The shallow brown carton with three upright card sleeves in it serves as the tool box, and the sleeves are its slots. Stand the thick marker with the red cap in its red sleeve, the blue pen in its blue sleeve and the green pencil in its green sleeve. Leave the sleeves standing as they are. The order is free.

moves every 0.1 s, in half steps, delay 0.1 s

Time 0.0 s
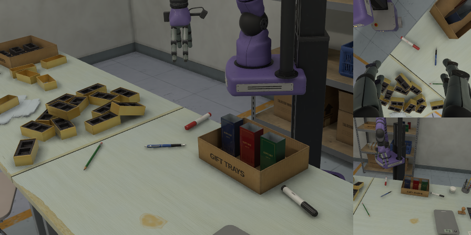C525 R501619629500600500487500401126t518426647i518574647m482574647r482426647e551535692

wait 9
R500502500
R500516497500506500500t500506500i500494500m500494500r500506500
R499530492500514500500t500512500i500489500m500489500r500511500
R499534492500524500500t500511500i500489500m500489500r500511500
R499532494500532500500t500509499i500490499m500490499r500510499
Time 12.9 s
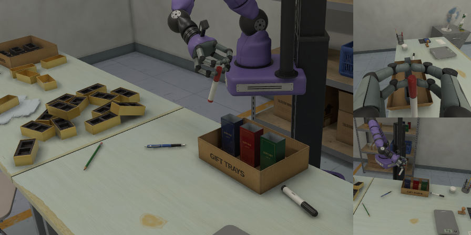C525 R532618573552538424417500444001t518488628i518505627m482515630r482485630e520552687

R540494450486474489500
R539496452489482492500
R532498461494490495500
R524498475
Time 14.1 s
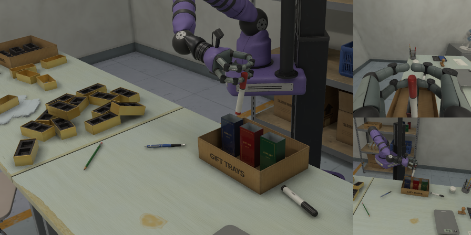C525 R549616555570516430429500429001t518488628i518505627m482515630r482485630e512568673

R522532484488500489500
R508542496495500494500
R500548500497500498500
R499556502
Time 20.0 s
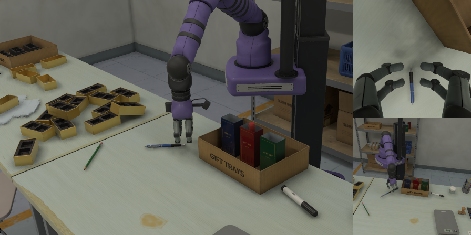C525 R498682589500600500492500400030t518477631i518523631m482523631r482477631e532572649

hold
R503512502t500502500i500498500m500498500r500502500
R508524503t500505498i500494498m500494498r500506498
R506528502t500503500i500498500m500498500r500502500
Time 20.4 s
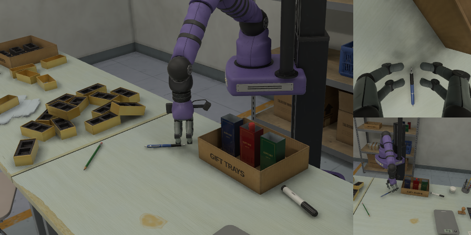C525 R499684589500600500492500400026t518479631i518521630m482521630r482479630e532573649

R502528501t500502499i500497499m500497499r500503499
R500524503t500505497i500491496m500491496r500509496
R500516500t500499500i500499500m500499500r500501500
R500508500t500503499i500494498m500494498r500506498
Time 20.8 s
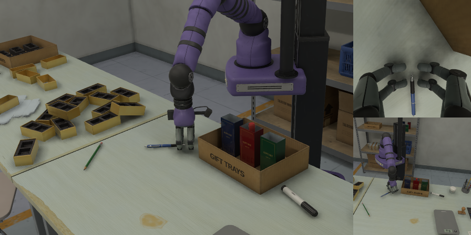C525 R499689589500600500492500400016t518483628i518515628m482515628r482485628e531576647

Rt500498502i500504503m500504503r500496503
hold
Rt500497502r500496502
Rt500502501i500498501m500498501r500502501
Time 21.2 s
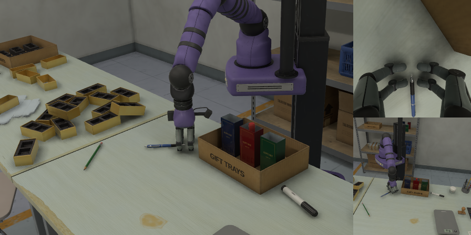C525 R499690589500600499492499400020t518482630i518518630m482518630r482483630e531576647

Rt500506501i500496501m500496501r500504501
Ri500495500m500495500
Rt500504500i500495500m500495500r500505500
Rt500503500i500495500m500495500r500505500
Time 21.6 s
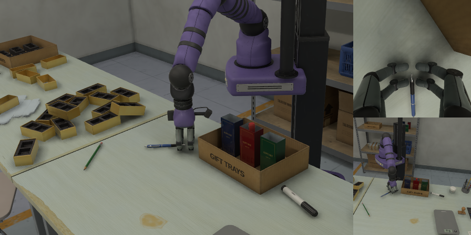C525 R499689589500600499492499400009t518488630i518513630m482513630r482487630e531576647

Ri500495500m500495500r500505500
Rt500503500i500495500m500495500r500505500
Rt500503500i500495500m500501500r500499500
Rt500504500i500496500
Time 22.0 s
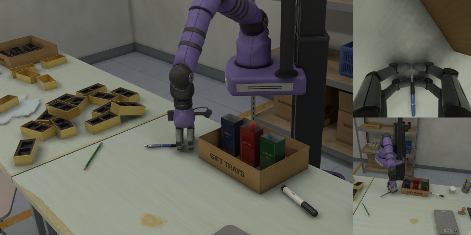C525 R499689589500600499492499400000t518491630i518507631m482510631r482489631e531576647

Rt500504500i500497500
Rt500499500i500499500m500499500r500501500
Rt500501499i500496498m500495498r500504498
Rt500503497i500493496m500492496r500507496
Rt500504497i500492495m500491496r500509496
Rr500508496
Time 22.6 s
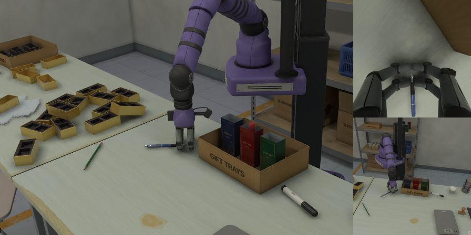C525 R499690589500600499492499400000t518493630i518505630m482509630r482490630e531576647

Rm500493496
Rt500504498
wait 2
R502484501e507492500
R502464501501502496500e508482509
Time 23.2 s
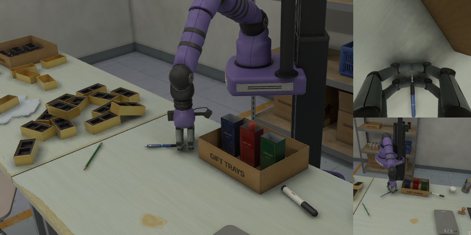C525 R499689589500600500492500400000t518493630i518504630m482509630r482490630e532575647

R501446498498506489500
R501440498497510480500
R501438498497516475500
R504438498496518469500
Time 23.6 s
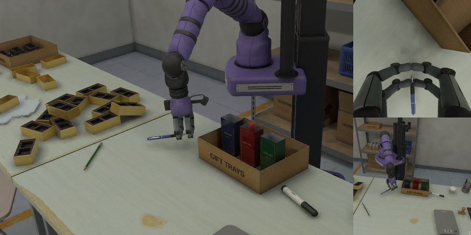C525 R500676589513599497484499401000t518493630i518504630m482509630r482490630e528572652

R507438498494518468500
R508440499493518470500
R511440498491520468500t500501500i500499499m500498499r500502499
R512440497489520469500t500500499
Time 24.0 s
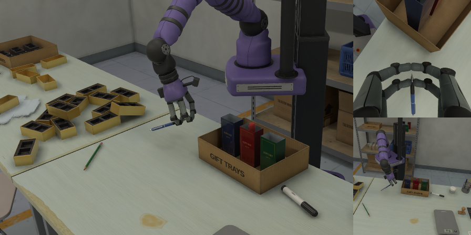C525 R503662588535593489469500405000t518493630i518505630m482509630r482490630e522570659

R512440497489518469500t500500499i500499499m500498499
R515442497489518469500
R516444495487518470500
R521444496486518472500t500501500
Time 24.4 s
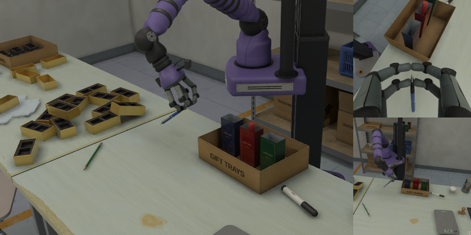C525 R506649587553581474456500410000t518492630i518505630m482510630r482489630e518567666

R521442496483518472500
R524446495483518472500
R525446494483518472500i500498499
R528448493482520474500
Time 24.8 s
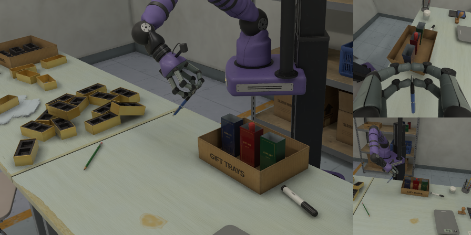C525 R512636585563564457444500417000t518492630i518505630m482510630r482489630e516562675

R530450493482520474500
R533450493479518474500
R537454491478518476500e506478532
R540458490480518477500
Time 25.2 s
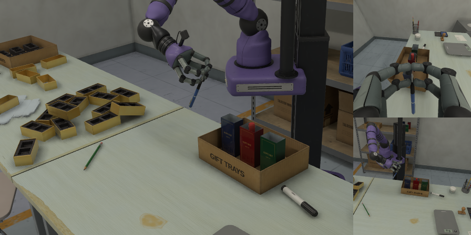C525 R519624583566544439432500427000t518492630i518505630m482510630r482489630e517557683

R543464487480516480500
R541470489482514484500
R540480490488508489500
R536490490494504495500
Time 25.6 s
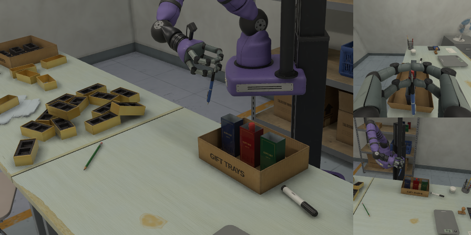C525 R528617580563528428425500434000t518492630i518505630m482510630r482489630e518554688

R520496493497502498500
hold
R500498500
hold
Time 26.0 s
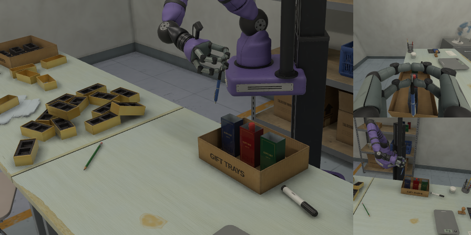C525 R531617579563526427424500435000t518492630i518505630m482510630r482489630e519553688

hold
hold
R511498488494500495500
R522496474487500490500
R527500468484500485500
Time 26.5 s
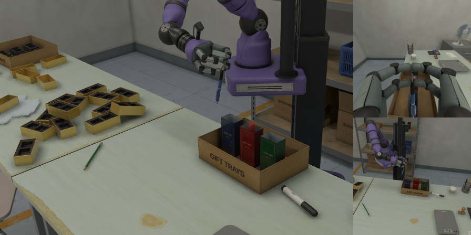C525 R533616576564520426424500435000t518492630i518505630m482510630r482489630e517556686

R529504469481500483500
R520522480484500485500
R510540490489500492500
R502550497494500495500
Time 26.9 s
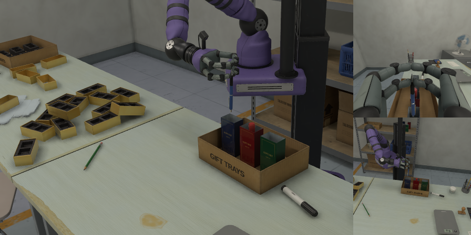C525 R538620571565505424424500435000t518492630i518505630m482510630r482489630e509565682

R501554498
R500566500
R500578500
R500582500e478552476
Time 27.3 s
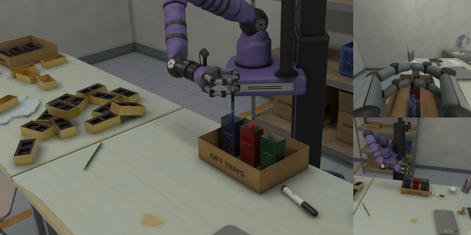C525 R538635571565503424424500435000t518492630i518505630m482510630r482489630e503576679

R502578501
R502562501
R499544502
R500522500
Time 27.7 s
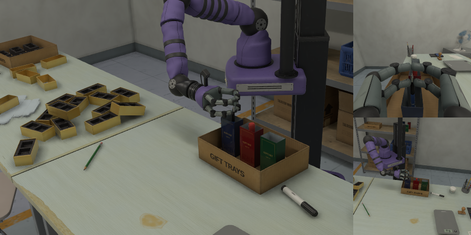C525 R538649571565503424424500435000t518492630i518505630m482510630r482489630e499586675

R500506500
hold
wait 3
Rt500498500i500502500m500500499r500500499
R500498500t500493501i500509501m500505500r500495500
